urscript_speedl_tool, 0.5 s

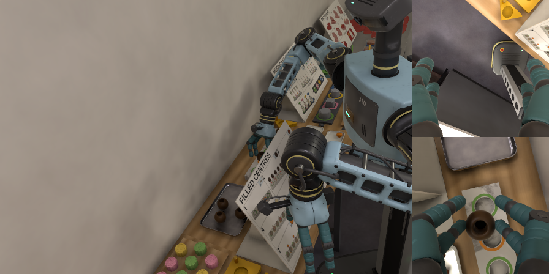R 45 876 1096, -34 86 -37, -74 0 68, 35, tips 19 -26 131, 19 26 131, -19 27 131, -19 -27 131. L 93 598 461, 0 100 0, -9 0 100, 112, tips 19 66 131, 19 -66 131, -19 -66 131, -19 66 131. Base. Camera 1823, -11 56 82, 98 19 0

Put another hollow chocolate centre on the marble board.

speedl(in_tool([-0.175, 0.074, -0.097, -0.16, 0.01, 0.26]), a=5) # right
rq_move(174) # right
set_thumb([0.000, 0.000, 0.000]) # right
set_index([0.000, 0.000, 0.000]) # right
set_middle([0.000, -0.002, 0.000]) # right
set_ring([0.000, 0.004, -0.001]) # right
speedl(in_tool([0.000, 0.000, 0.000, 0.00, 0.00, 0.00]), a=5) # left
rq_move(0) # left
set_thumb([0.000, 0.000, 0.000]) # left
set_index([0.000, 0.000, 0.000]) # left
set_middle([0.000, 0.000, 0.000]) # left
set_ring([0.000, 0.000, 0.000]) # left
set_base([0.000, 0.000, 0.000])
